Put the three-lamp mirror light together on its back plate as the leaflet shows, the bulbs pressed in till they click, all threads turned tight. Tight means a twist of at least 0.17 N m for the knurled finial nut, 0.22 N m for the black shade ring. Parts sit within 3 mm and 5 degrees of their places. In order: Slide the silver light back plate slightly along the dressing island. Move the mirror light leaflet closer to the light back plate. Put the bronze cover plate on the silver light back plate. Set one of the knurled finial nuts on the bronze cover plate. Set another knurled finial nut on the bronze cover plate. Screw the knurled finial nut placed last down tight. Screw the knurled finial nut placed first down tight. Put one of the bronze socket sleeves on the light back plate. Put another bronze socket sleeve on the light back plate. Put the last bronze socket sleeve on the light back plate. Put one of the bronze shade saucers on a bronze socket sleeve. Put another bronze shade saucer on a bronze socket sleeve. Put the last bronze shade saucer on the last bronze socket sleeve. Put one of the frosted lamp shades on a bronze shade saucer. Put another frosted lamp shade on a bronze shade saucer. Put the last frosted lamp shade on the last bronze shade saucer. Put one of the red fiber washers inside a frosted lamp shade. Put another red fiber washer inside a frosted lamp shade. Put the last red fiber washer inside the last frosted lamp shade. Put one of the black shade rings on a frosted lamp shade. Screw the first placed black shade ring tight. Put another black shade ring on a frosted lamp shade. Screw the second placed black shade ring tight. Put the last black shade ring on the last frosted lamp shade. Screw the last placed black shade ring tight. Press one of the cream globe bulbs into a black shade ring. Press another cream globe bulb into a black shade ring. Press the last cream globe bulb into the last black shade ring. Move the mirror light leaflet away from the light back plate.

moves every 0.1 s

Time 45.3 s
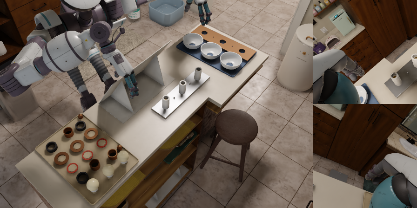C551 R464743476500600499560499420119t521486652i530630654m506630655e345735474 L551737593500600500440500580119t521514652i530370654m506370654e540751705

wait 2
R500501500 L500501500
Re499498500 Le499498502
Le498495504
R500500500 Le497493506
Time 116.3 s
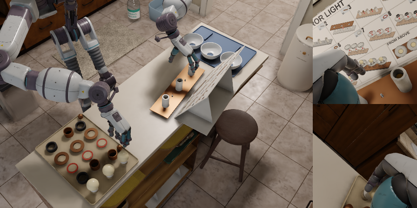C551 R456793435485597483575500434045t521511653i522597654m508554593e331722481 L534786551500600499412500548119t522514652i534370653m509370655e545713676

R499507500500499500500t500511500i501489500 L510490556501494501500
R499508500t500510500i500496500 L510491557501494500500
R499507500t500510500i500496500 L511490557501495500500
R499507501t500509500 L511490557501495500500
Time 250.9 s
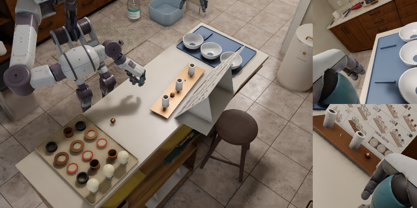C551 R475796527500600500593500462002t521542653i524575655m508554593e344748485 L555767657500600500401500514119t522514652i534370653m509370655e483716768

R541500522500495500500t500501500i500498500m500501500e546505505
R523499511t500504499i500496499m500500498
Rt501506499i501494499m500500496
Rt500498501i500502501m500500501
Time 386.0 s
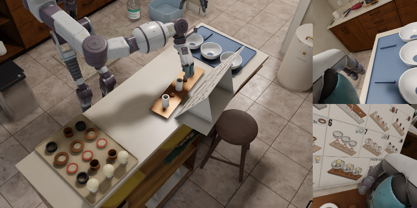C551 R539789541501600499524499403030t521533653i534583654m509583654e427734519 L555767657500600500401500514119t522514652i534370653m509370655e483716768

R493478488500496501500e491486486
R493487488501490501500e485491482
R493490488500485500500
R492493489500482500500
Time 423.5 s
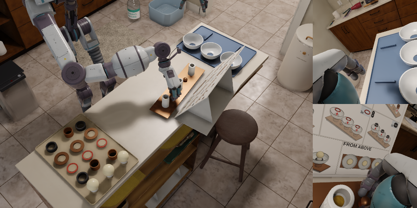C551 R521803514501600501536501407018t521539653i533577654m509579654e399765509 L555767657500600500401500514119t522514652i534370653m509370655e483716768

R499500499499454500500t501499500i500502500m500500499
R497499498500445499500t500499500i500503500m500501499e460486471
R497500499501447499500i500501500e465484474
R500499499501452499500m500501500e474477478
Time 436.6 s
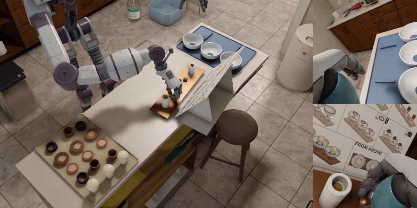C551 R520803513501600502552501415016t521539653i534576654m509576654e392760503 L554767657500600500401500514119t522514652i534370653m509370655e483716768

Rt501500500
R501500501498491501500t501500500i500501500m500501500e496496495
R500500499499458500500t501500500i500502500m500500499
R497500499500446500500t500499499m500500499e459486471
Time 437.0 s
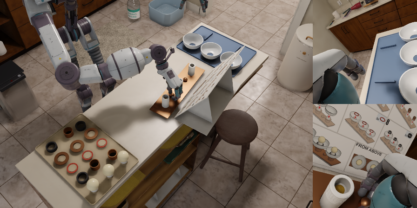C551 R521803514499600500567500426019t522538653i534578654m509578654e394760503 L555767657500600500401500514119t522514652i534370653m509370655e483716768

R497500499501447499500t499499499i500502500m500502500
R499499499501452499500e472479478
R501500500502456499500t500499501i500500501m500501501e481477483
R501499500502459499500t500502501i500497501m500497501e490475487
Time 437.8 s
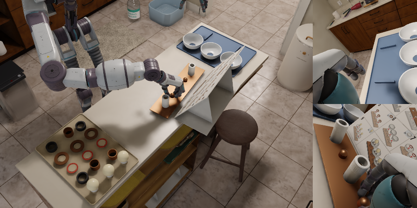C551 R520804513500600500599500515017t521538653i534576654m509577654e382749493 L555767657500600500401500514119t522514652i534370653m509370655e483716768

R500500501501533500500t501514496i499494498m500496497
R501499501500539500500t502514496i499494498m500495497
R501499501499541500500t502514496m500494497
R502499501499544500500t502514496i499492498
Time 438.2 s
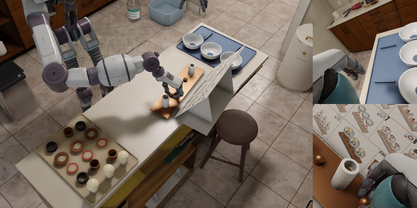C551 R520804513500600501592501461015t521541652i534575654m509577654e383754495 L554767657500600500401500514119t522514652i534370653m509370655e483716768

R502499501499549500500e528512518
R502499500499554501500t501509498i499496499m499496499
R502499500498556501500t500502500i499500500m500499500e546510530
R502499500498544501500t500500499i500501500m500501500
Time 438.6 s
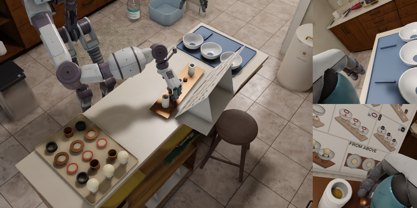C551 R521803514501600502541501409017t520539653i534575654m509577654e395760504 L555767657500600500401500514119t522514652i534370653m509370655e483716768

R501500501498504501500t501500500i500502500
R500500500498466501500m500501500e476490480
R497499499499448500500t501499500i500502500m500501500
R497500499500446500500i500502500e462485474
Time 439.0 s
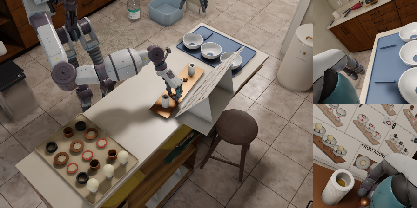C551 R520803514499600499576500435020t522538653i534577654m509580654e391758500 L554767657500600500401500514119t522514652i534370653m509370655e483716768

R499500499501450499500t499499499m500501499e470479478
R501499500502454499500t499499500m500501500e479477482
R500499500502458499500t500503501m500497501e487476485
R500499499502461499500t500503501i500501500m500497501
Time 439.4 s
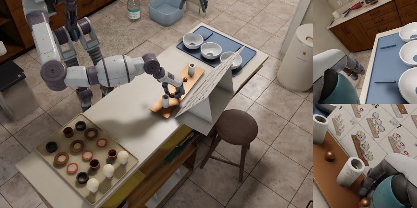C551 R520803514499600498600501494020t521538653i534578654m509579655e382749493 L555767657500600500401500514119t522514652i534370653m509370655e483716768

R499499497502464499500t500499500m500495500
R500500499502480499500t500503499i500499500m500499499e501505502
R501500501501508499500t501510497i499495499m500497498e497523508
R501501502501529500500t501516495i499493498m499495497e497531511
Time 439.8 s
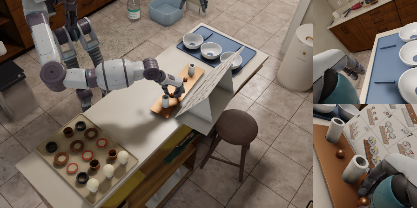C551 R520804513500600500600500506017t521540653i534577654m509577654e382750493 L555767657500600500401500514119t522514652i534370653m509370655e483716768

R501500502500539500500t501514496
R501499501500543500500t503514496m500494498
R502499501499546500500i499495499
R502499501499550501500t503514496
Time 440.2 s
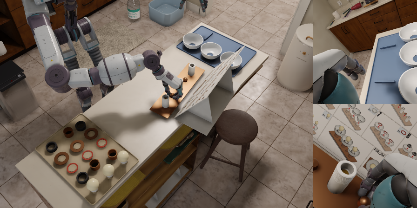C551 R520804513500600501585500447015t521541652i534576654m509577654e384759498 L554767657500600500401500514119t522514652i534370653m509370655e483716768

R503499501498554501500t501510497i499496499m500496498e538511524
R503499500498556501500t500503499i500499499m500499499
R502499500498551501500t499500500i500501500m500501500
R502499501498532501500t501500500e530502521
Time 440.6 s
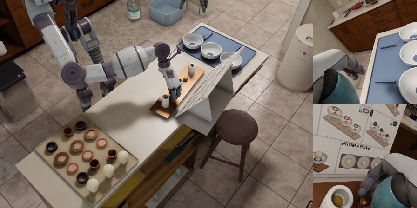C551 R521804514501600502528501404018t520539653i534577654m509578654e399764509 L555767657500600500401500514119t522514652i534370653m509370655e483716768

Rt501500500i500502500m500501500
Rt501500500m500501500
hold
hold
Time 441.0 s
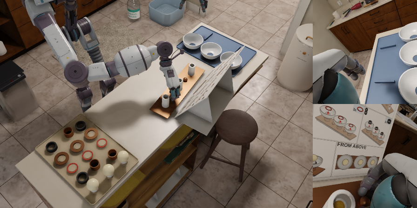C551 R521803514500600500524500403020t521538653i534578654m509580654e403764511 L554767657500600500401500514119t522514652i534370653m509370655e483716768

R500500500
hold
Rt501500499i500499500
hold
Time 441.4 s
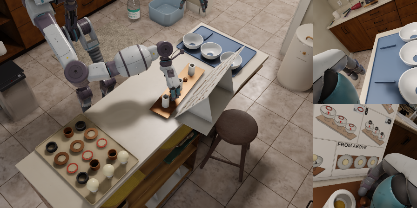C551 R521803514500600500524500403020t521538652i534578654m509580654e403763511 L555767657500600500401500514119t522514652i534370653m509370655e483716768

hold
hold
Rt500501500
hold
hold
hold
Rt499501500
hold
hold
hold
Rt500502500
hold
hold
Rt500501500
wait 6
Rt500501499
hold
hold
hold
hold
Rt500501500
hold
hold
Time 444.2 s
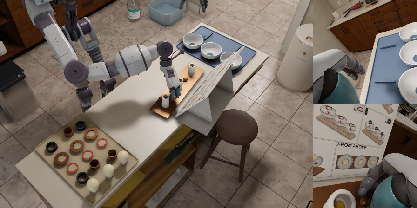C551 R521803514500600500524500403020t521538652i534577654m509580654e403763511 L555767657500600500401500514119t522514652i534370653m509370655e483716768

R500500499500479500500
R500500499500456500500e463492473
R498500499501445500500
R497499499502445499500e459487472
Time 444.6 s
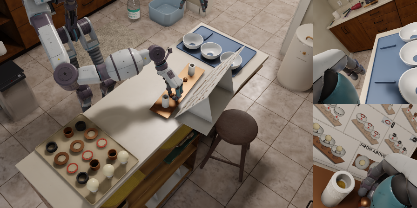C551 R521804514499600499567500426020t522538652i534577654m509580654e392761503 L555767657500600499401500514119t522514652i534370653m509370655e483716768

R498499499502448499500e466482474
R499499499502452498500t499501500e475478479
R500499500502456498500t500497501i500503501m500497501e485475483
R500499499502460499500m500496500
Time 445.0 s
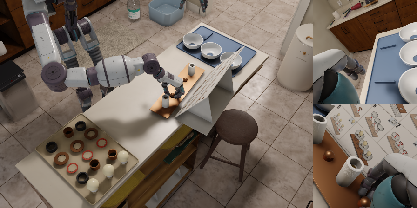C551 R520803514499600498600501493021t521537653i534579654m509579655e382752494 L555767657500600500401500514119t522514652i534370653m509370655e483716768

R500499499502462499500m500496500
R500499500502479499500t501506499i499498500m500499499e501504502
R500500500502508499500t501512497i499494499m499496498e497514504
R500501501501530500500t502516496i499492498m499495497
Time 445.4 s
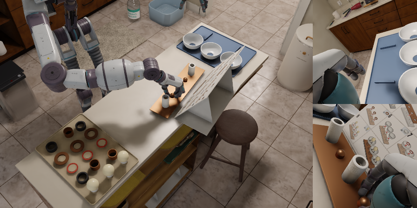C551 R520804513500600500599500511018t521539653i533578654m509577654e382752494 L555767657500600500401500514119t522514652i534370653m509370655e483716768

R500500501500538500500m500494497
R501499502499541500500t502513496i499494498m500493497
R502499502499544500500i499493498
R503500502499549500500
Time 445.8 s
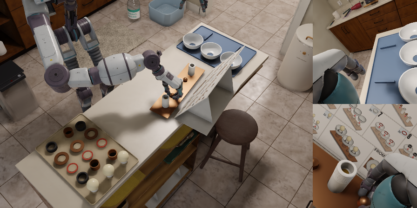C551 R520804513500600501586501448015t521540652i533576654m509576653e384757497 L554767657500600500401500514119t522514652i534370653m509370655e483716768

R503499501499553500500t502510498i499495499m500495499e536511523
R502499501498555501500t501504500i500499500m500499500
R502499501498549501500t500501500i500501500m500501500
R502500501498513501500t500500499i500502500e514500508
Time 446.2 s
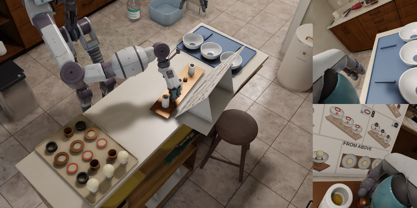C551 R521803514501600501533501406018t520539653i534577654m509578654e398763507 L555767657500600500401500514119t522514652i534370653m509370655e483716768

R501500501498472501500m500501500
R498500499499449500500t501499500i500502500e462486471
R497500499501445499500
R498499499501449499500m500500499e468482476
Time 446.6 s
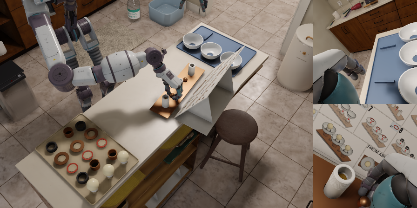C551 R520804513499600499585500447020t521538653i533579654m509578654e388758499 L554767657500600500401500514119t522514652i534370653m509370655e483716768

R500499500501454499500e477478481
R501499500502457499500t500501501i500502501m500501501e486474484
R501499500502461499500t501500500i500501500
R499500499502463499500t501506498i500497499m500498499e500488495
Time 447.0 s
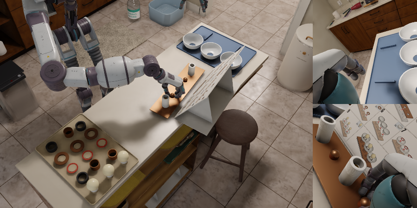C551 R520804514499600498600501504021t522538653i533580654m509579655e382749493 L555767657500600500401500514119t522514652i534370653m509370655e483716768

R500500499502475499500t501513496i499494498m500494497e501500501
R501499499502502499500t501515496i499493498m500493497e498513504
R501499500501526500500e497516505
R501499500500538500500t499513496
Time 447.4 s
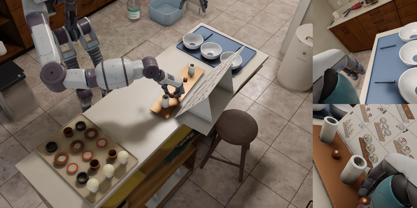C551 R520804513500600500600500502015t523541652i533576653m509578653e381752494 L554767657500600500401500514119t522514652i534370653m509370655e483716768

R502499500499541500500
R502500500499543500500t499513496m499493498
R502500500499547500500e524511515
R502500500499552501500t500511497m500494498
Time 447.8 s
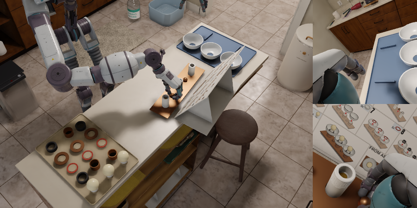C551 R520804514500600501577500436015t523541652i533576653m508578654e386757498 L554767657500600500401500514119t522514652i534370653m509370655e483716768

R502500499499555501500t500505499i500499500m500498499e543510527
R502500499498553501500t500499500i500501500m500501500
R501499500498521501500m500501500
R500500500498479501500i500502500m500501500e486493488
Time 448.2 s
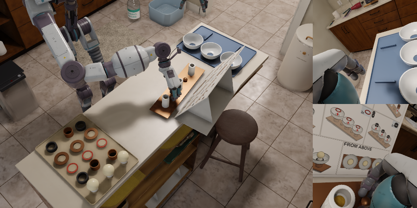C551 R521804514501600501536501407018t522539653i533576653m509580654e399761507 L555767657500600500401500514119t522514652i534370653m509370655e483716768

R498500498499452501500i500501500
R496500499500445500500i500499500e460485472
R497499499501448499500i500499500e465483476
R499499499501452499500e474478479
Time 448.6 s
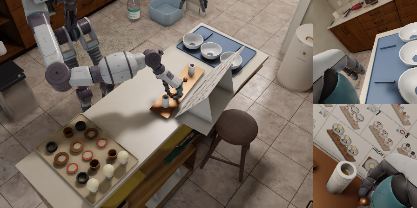C551 R520803513499600499587500451019t523539653i533578654m509579654e386755497 L554767657500600500401500514119t522514652i534370653m509370655e483716768

R501500500502456499500t498498501i500504501m500499501e484476484
R500500499502460499500m500496501e492478488
R499499498502463499500
R499500499502470499500t500504499i500499500m500499499
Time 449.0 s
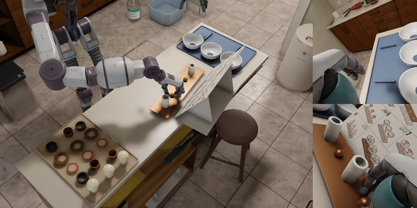C551 R520803513499600499599501513022t522537653i533581654m509577655e382746492 L555767657500600500401500514119t522514652i534370653m509370655e483716768

R501500501502496499500t501511497i500495499m500497498e499518506
R501500502501522500500t501516495i499492498m500495496e496533511
R501500502500537500500
R501500501500542500500t502514496i499495498m500493497
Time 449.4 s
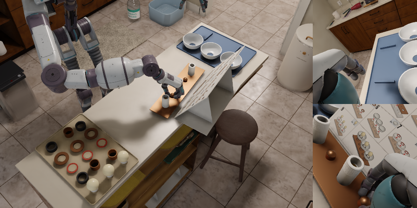C551 R520804513499600500599501483016t520541652i533577654m509577653e381755495 L554767657500600500401500514119t522514652i534370653m509370655e483716768

R502499501499544500500t503513497i500495499
R502499501499548500500
R503499501498552500500t504512497i499496499m499494498
R503499501498555501500t502506498i499499499m500497499e542512528
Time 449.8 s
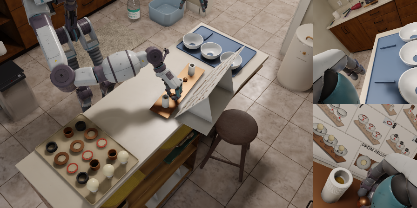C551 R520804513501600502565501424015t518541652i534576654m509576653e389762501 L554767657500600500401500514119t522514652i534370653m509370655e483716768

R503499501498556501500t502500500i499501500m500501500
R502499501498541501500t502500500i500501500m500502500
R502500501498519501500t502501500i500501500m500502500
R501500500498505501500t501500500i500501500m500501500
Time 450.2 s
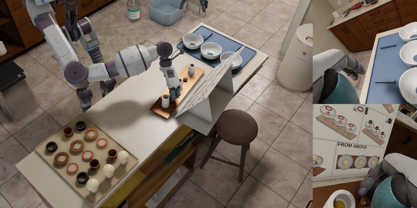C551 R521803514501600501525501403019t519539653i533577654m509579654e402765511 L555767657500600500401500514119t522514652i534370653m509370655e483716768

hold
Rt501501499i500499500
hold
Rt501502499m500499500
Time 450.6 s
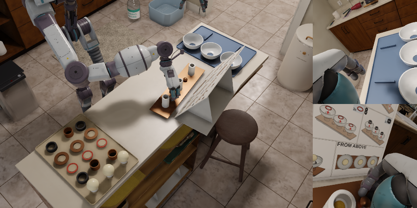C551 R521804514500600500524500403020t519538652i533577654m509579654e403765511 L555767657500600500401500514119t522514652i534370653m509370655e483716768

hold
hold
Rt501502500
hold
hold
Rt501503500
hold
Rt501503499
Rm501499499
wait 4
Rm499499500
hold
hold
Rt500504500
Rt500504499
hold
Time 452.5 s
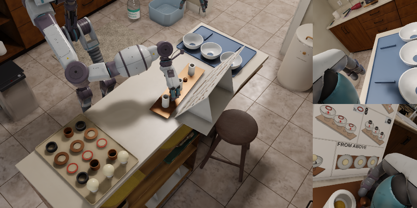C551 R521803514500600500524500403019t519539652i533577654m509579654e403765511 L555767657500600500401500514119t522514652i534370653m509370655e483716768

Rm500499499
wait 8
R499500499500478500500m500498500e481493483
R499500499500456500500
R497499498501445500500t501503500m500498500e454487467
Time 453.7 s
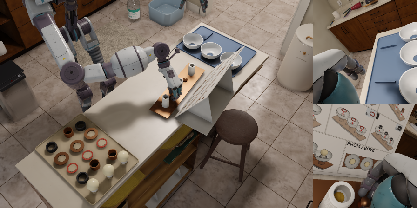C551 R521804514499600499551500414018t521539652i533577654m509578653e396763506 L555767657500600499401500514119t522514652i534370653m509370655e483716768

R497500499502445499500
R498499499502448499500e466481475
R499500500502452498500t499503499e475478479
R500500500502456498500t501504499i500499500e485471482
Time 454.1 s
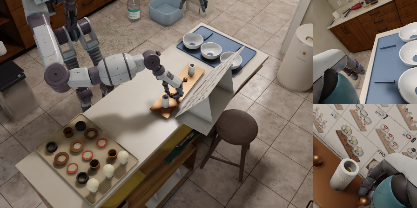C551 R520804513499600498596501470018t521540652i533578654m509578654e383755496 L554767657500600500401500514119t522514652i534370653m509370655e483716768

R500500500502460499500t501509498i500497499m500496499e494463484
R500499499502463499500t502514496i499494499m499494498e502457486
R500499499502477499500t500513496e504463490
R501499500502502499500m500493498
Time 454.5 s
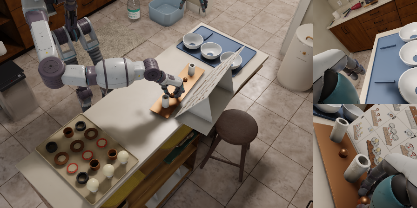C551 R520804513500600499598500518015t525542652i533577654m508577653e383739490 L554767657500600500401500514119t522514652i534370653m509370655e483716768

R501499500501523500500t497512496
R501499501501532500500t496513496
R501500500500536500500e505501502
R501500499500538500500
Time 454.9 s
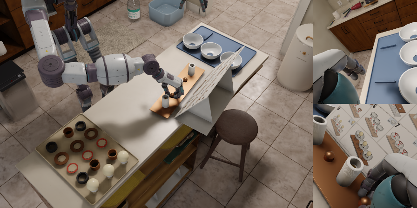C551 R520804514500600500599500486015t520541652i533575654m509578654e383738490 L554767657500600500401500514119t522514652i534370653m509370655e483716768

R501500499499541500500t502510497i500498499m500493497
R501500499499547501500i500499499e527509515
R501500499499553501500t505511497i499497499
R502500500499556501500t506513497i499495499m499494498e546509527
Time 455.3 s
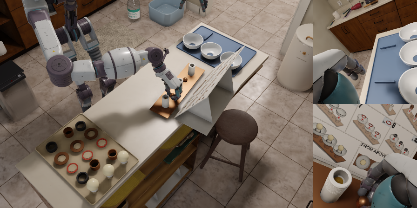C551 R520803513500600501572501431015t517541652i534577654m509576653e392743495 L554767657500600500401500514119t522514652i534370653m509370655e483716768

R502500501498550501500t507514496i499494498m499497499
R503500502498530502500t508515496i499493498
R503500502t510515496m500499500
Rt512514497
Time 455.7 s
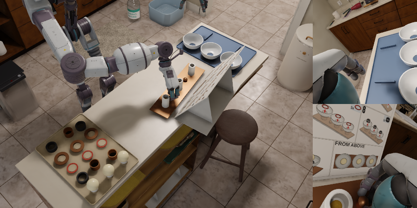C551 R520804513501600500523500403012t513542651i534576654m508573652e403746502 L555767657500600500401500514119t522514652i534370653m509370655e483716768

Rt513514497i498493498
Rt514514497
hold
hold
